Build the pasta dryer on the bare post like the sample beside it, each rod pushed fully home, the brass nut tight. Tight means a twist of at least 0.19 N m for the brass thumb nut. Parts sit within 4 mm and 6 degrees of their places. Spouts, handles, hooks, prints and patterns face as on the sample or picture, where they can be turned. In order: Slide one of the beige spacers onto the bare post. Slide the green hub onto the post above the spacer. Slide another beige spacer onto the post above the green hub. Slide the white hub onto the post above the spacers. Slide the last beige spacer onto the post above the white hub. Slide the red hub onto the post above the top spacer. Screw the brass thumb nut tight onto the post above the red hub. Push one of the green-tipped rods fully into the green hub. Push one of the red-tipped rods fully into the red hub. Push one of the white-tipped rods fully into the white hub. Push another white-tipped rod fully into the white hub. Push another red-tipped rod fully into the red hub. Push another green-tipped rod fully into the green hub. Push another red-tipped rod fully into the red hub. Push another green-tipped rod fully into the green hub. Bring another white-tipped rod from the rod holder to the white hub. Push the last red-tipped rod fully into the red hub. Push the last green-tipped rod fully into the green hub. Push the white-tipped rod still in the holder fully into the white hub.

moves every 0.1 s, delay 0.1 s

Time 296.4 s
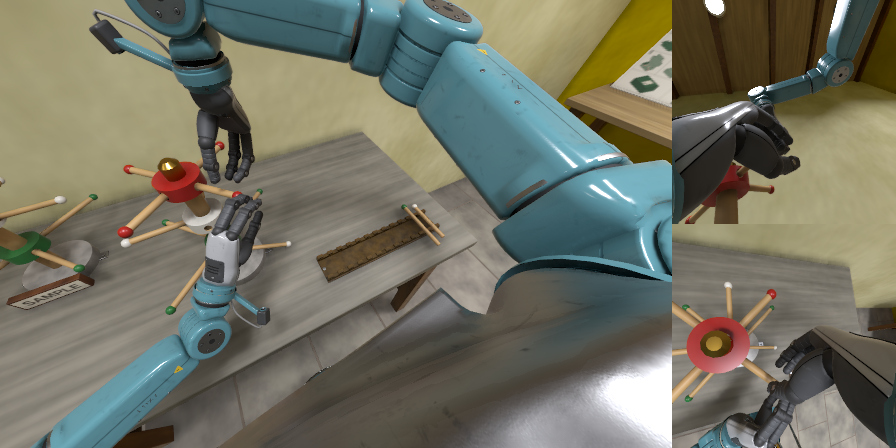C553 R451564323479582447525557578024t515527624i522566625m504567625e526524333 L462578316529500596495600501020t515471624i521436626m504436625e402595214 E468553

R497501501
hold
hold
Lm497501500
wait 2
Lm496502500
R496501501
R494502502
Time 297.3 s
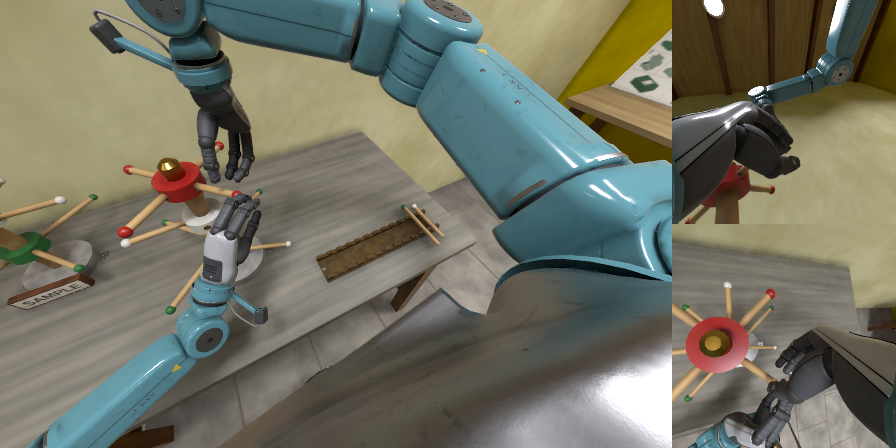C553 R451563323479582447525557578024t515527624i522566625m504567625e525524333 L461578316529500596495600501020t515471624i521436626m505435626e401595214 E468553

hold
Lm496502499
R497501501
Lm496503499
Ri500499500m500499500
R500502504500498500500t500502500 L495501502
R505502508501493501500t501511498i499493498m500496499 L508500498
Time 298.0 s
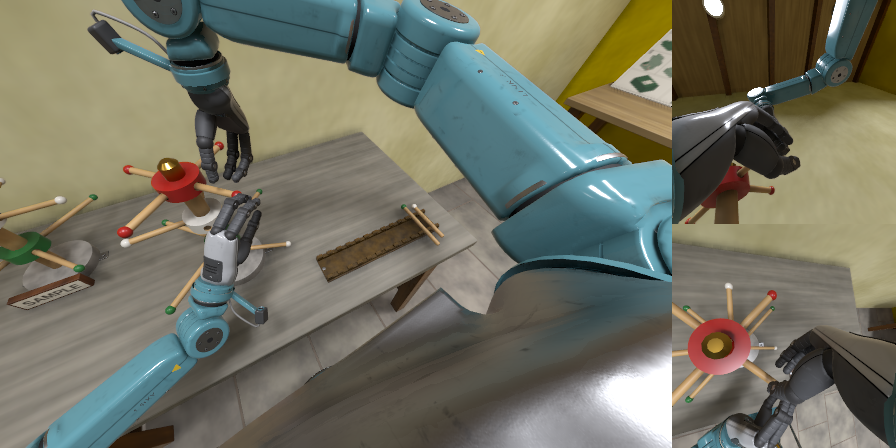C553 R450564324479582447525557578024t515527624i522566625m504567625e525524332 L461578316529500596494600502020t515471624i521436626m504435625e401595214 E468553

R512502513502488502500t500502500i500498500m500497500 L514500493
R518502516502485502500t501508498i499494499m500497499 L514500489
R522502518502482502500t501516494i499489496m500494497 L509500490m502499500
R522503518503481502500t499497501i500502500m500501500 Lm503498501
R522504518503482502500
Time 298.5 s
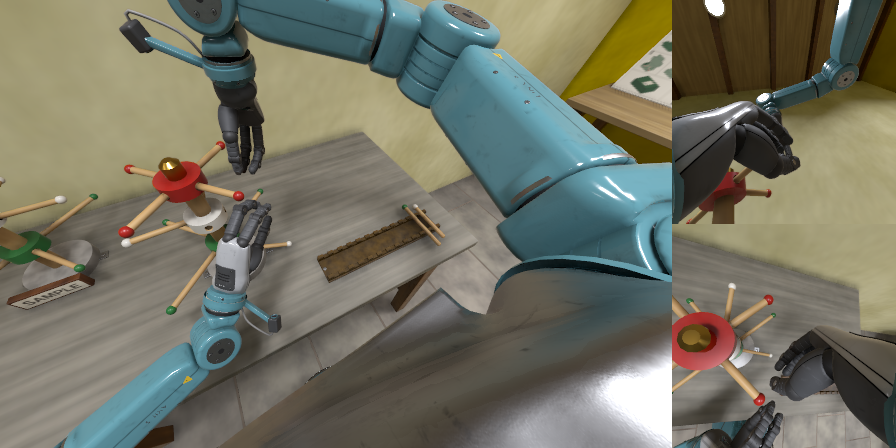C553 R458565330489583446505555583006t516538622i520558624m504561624e534526335 L467578312528500596497600501019t515471624i521436626m501437625e406598212 E468553

R522504518503482503500m500503502 Lm502499500
R524504517503481503500e527503503 L501500500
R525506516503481503500
R526509514503482503500
R528511513503482503500 L500500500
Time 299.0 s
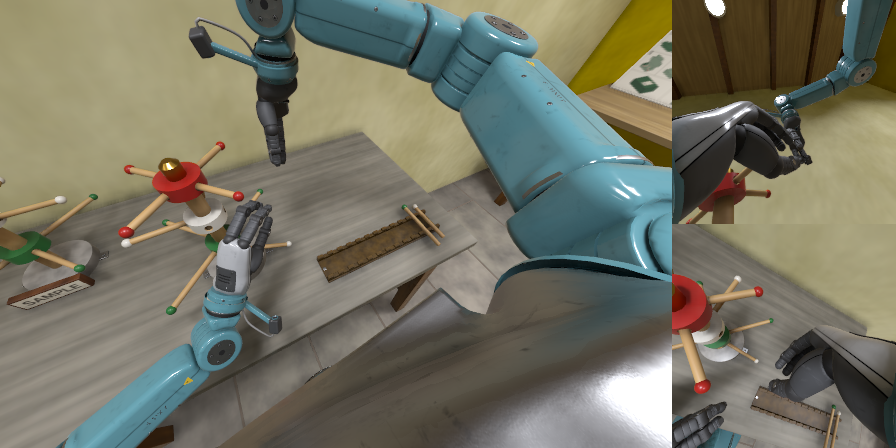C553 R471567340503586449473550582018t515530624i521563625m504563625e548529337 L467579312528500596497600501020t515471624i521436626m504436625e406598212 E468553

R529512512503482503500
R531514511503481503500
R532517509503481504500
R533518508503482504500
R535519507503482504500
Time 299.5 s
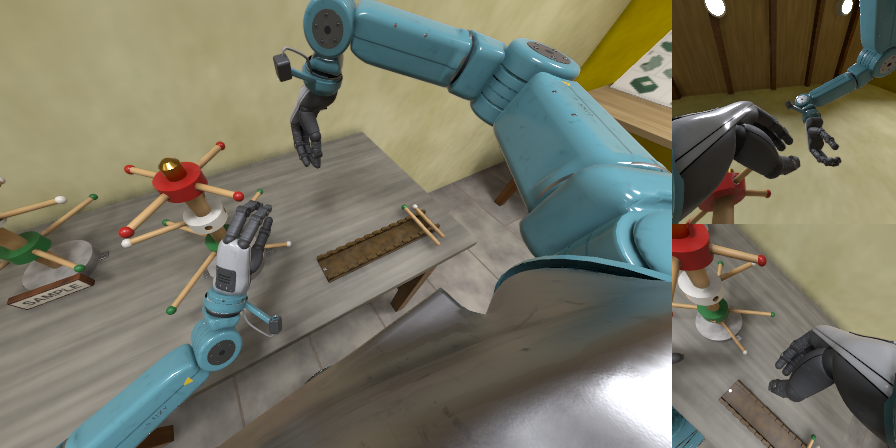C553 R488575347514589458443542570018t515530624i521564625m504563625e566536336 L467578312528500596497600501020t515471624i521436626m504436625e406598212 E468553

R536521506504482504500
R537522506504482504500
R537523505503482504500
R537524504503482504500
R536524504503481504500
